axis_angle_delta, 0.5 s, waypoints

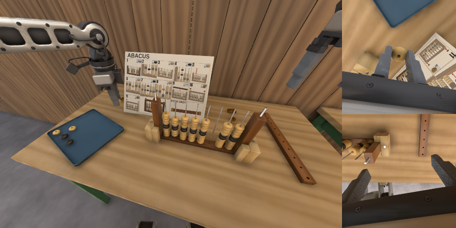R 370 -330 286, 0 0 -100, 0 -100 0, 110. L 490 219 150, 0 0 -100, 98 21 0, 26. Base. Head 1 41. Camera 124 2 400, 76 2 -66, 2 -100 0

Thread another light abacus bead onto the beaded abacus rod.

right position: 0.1 0.0 0.1
left position: -2.8 -9.1 7.0; rotation: -0.01 0.00 -1.00 21.1; gripper: 1.7
base: 0.0 0.0 0.0
